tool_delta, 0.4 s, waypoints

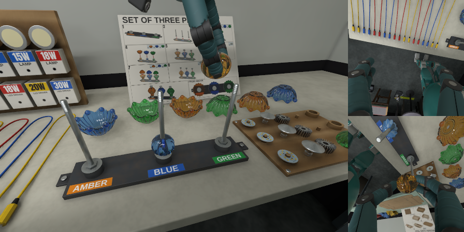R 61 47 224, 41 90 -11, 25 1 97, 34, tips 0 -26 145, 12 26 146, -12 25 146. L -424 -51 13, 0 100 0, 93 0 37, 126, tips 0 75 145, 12 -74 147, -12 -74 147. Base. Head -18 32. Camera 241, 0 53 85, 100 0 0

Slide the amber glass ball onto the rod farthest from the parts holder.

R610430427496500493485t500509497i500492498m500492498 L500500500500500500500 B500500500
